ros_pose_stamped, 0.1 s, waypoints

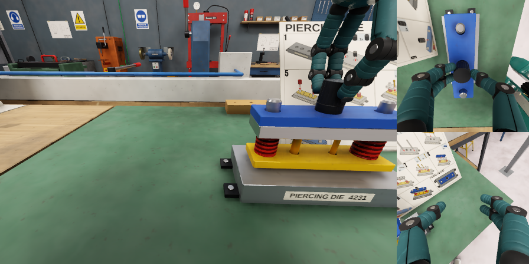R 574 -174 1073, 72 9 -69, 12 -99 0, 65, tips 0 -42 145, 12 40 147, -12 40 147. L 459 99 1012, 0 0 -100, -79 -61 0, 25, tips 0 22 145, 12 -21 147, -12 -21 147. Base. Head 46 26. Camera 172 66 1051, 63 65 -44, 72 -70 0
right_pose: {position: {x: 0.5745, y: -0.1742, z: 1.0725}, orientation: {x: -0.918, y: -0.058, z: -0.392, w: 0.022}}
right_gripper: {position: 0.0649}
right_thumb: {thumb_x: 0.0000, thumb_y: -0.0416, thumb_z: 0.1454}
right_index: {index_x: 0.0115, index_y: 0.0404, index_z: 0.1466}
right_middle: {middle_x: -0.0115, middle_y: 0.0404, middle_z: 0.1467}
left_pose: {position: {x: 0.4585, y: 0.0987, z: 1.0121}, orientation: {x: -0.898, y: 0.441, z: 0.000, w: 0.002}}
left_gripper: {position: 0.0251}
left_thumb: {thumb_x: 0.0000, thumb_y: 0.0215, thumb_z: 0.1454}
left_index: {index_x: 0.0115, index_y: -0.0207, index_z: 0.1466}
left_middle: {middle_x: -0.0115, middle_y: -0.0205, middle_z: 0.1470}
base: {forward: 0.0000, left: 0.0000, turn_left: 0.000}
head: {pan: 0.800, tilt: 0.451}

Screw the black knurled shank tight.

right_pose: {position: {x: 0.5735, y: -0.1740, z: 1.0730}, orientation: {x: -0.918, y: -0.058, z: -0.391, w: 0.022}}
right_gripper: {position: 0.0657}
right_thumb: {thumb_x: 0.0000, thumb_y: -0.0418, thumb_z: 0.1454}
right_index: {index_x: 0.0115, index_y: 0.0405, index_z: 0.1466}
right_middle: {middle_x: -0.0115, middle_y: 0.0414, middle_z: 0.1467}
left_pose: {position: {x: 0.4572, y: 0.1000, z: 1.0140}, orientation: {x: -0.897, y: 0.442, z: 0.000, w: 0.002}}
left_gripper: {position: 0.0271}
left_thumb: {thumb_x: 0.0000, thumb_y: 0.0231, thumb_z: 0.1452}
left_index: {index_x: 0.0115, index_y: -0.0224, index_z: 0.1465}
left_middle: {middle_x: -0.0115, middle_y: -0.0222, middle_z: 0.1469}
base: {forward: 0.0004, left: -0.0005, turn_left: 0.000}
head: {pan: 0.798, tilt: 0.451}
